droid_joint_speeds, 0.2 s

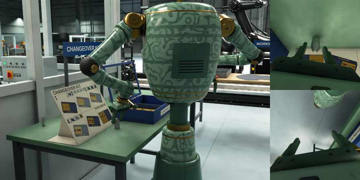R joints 21 57 -49 122 84 -106 86, 303 -278 169, 0 0 -100, 0 100 0, 110. L joints -32 49 -34 122 16 -83 125, 146 324 52, 25 24 -94, -67 74 1, 54. Torso joints 521. Base. Camera -1402 441 504, 97 -14 -17, -14 -99 -1

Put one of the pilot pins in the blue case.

[0.00, 0.00, 0.00, 0.00, 0.00, 0.00, 0.00, 0.00, 0.07, -0.05, -0.07, -0.22, -0.10, 0.23, -0.10, 0.51, 0.000, 0.000, 0.000, 0.00]
